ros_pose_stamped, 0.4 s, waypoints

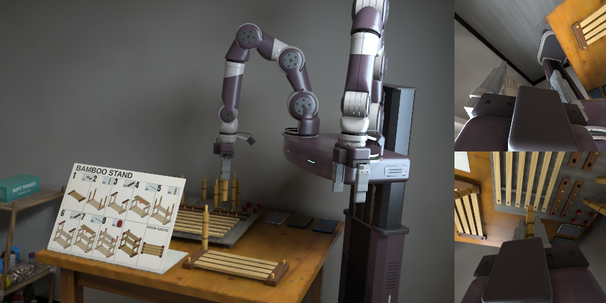R 296 -291 225, 0 0 -100, -28 -96 0, 19. L 193 354 332, 0 1 -100, 0 -100 -1, 94. Base. Camera 963 1545 695, -34 -92 -19, -94 33 5
right_pose: {position: {x: 0.2959, y: -0.2913, z: 0.2246}, orientation: {x: 0.990, y: -0.140, z: 0.002, w: 0.001}}
right_gripper: {position: 0.0189}
left_pose: {position: {x: 0.1934, y: 0.3536, z: 0.3318}, orientation: {x: -1.000, y: 0.000, z: -0.002, w: 0.004}}
left_gripper: {position: 0.0940}
base: {forward: 0.0000, left: 0.0000, turn_left: 0.000}

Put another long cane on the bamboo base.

right_pose: {position: {x: 0.2926, y: -0.1706, z: 0.1979}, orientation: {x: 0.996, y: 0.089, z: 0.000, w: -0.001}}
right_gripper: {position: 0.0000}
left_pose: {position: {x: 0.1936, y: 0.3539, z: 0.3318}, orientation: {x: -1.000, y: 0.000, z: -0.002, w: 0.004}}
